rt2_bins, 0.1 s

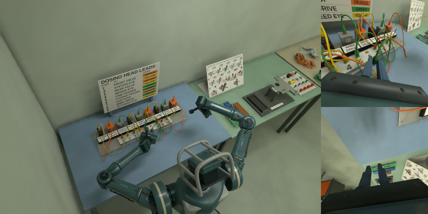R 491 -309 209, 6 -42 -91, 99 12 1, 20. L 541 78 107, 71 -51 -48, -59 -81 -2, 13. Base. Camera -259 411 1451, 57 -27 -77, -35 -93 7

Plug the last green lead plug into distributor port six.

0 128 128 128 128 128 128 209 133 122 122 124 125 129 229 128 128 128
